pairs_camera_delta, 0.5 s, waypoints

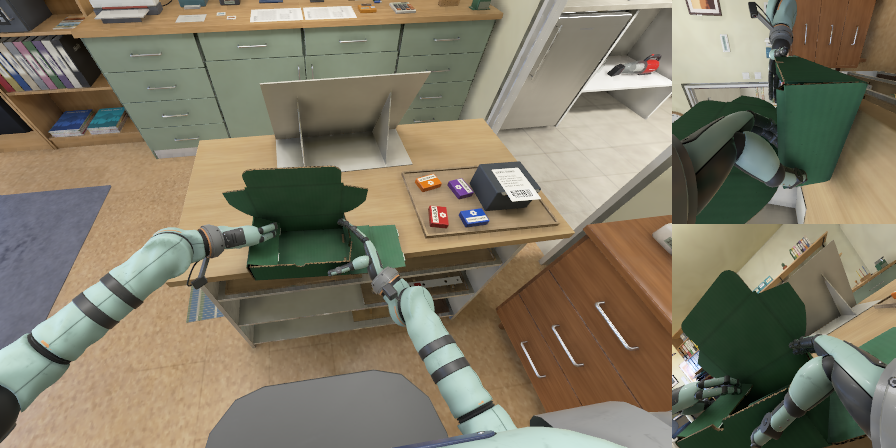R -1 51 631, -98 -15 14, 19 -87 45, 81, tips 7 -19 99, 19 103 97, 4 107 103. L -174 18 658, 13 -15 98, -97 19 16, 42, tips 12 -12 105, 18 -67 105, 4 -66 105. Base. Head -8 50. Camera 1452, 1 -61 -79

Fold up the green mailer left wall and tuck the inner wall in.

R: position x=-1 y=+3 z=+4 rotation rx=-1.8 ry=-0.4 rz=+0.6 thumb thumb_x=+0 thumb_y=+0 thumb_z=+0 index index_x=+0 index_y=+0 index_z=-1 middle middle_x=-10 middle_y=-4 middle_z=+1 | L: position x=-4 y=+11 z=+18 rotation rx=-5.0 ry=-1.9 rz=+1.3 grip=-5 thumb thumb_x=+0 thumb_y=+0 thumb_z=-1 index index_x=+0 index_y=+1 index_z=+0 middle middle_x=+0 middle_y=+10 middle_z=+0 | head pan=+0.1 tilt=+0.0
